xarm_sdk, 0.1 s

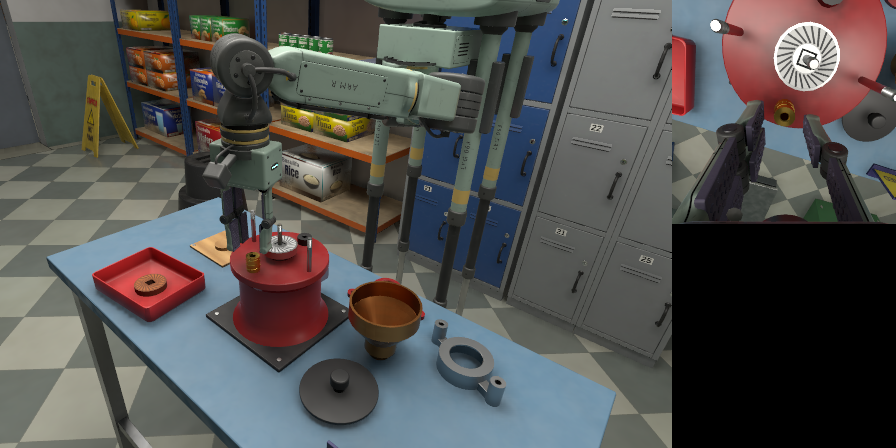R 817 96 188, 0 0 -100, -32 95 0, 35. Camera 1177 531 512, -70 -54 -47, -63 78 5
arm.set_servo_cartesian([816.9, 96.0, 187.9, 179.9, -0.1, -161.1])
arm.set_gripper_position(245)

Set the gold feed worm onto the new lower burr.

arm.set_servo_cartesian([816.9, 96.1, 182.9, 179.9, 0.0, -161.0])
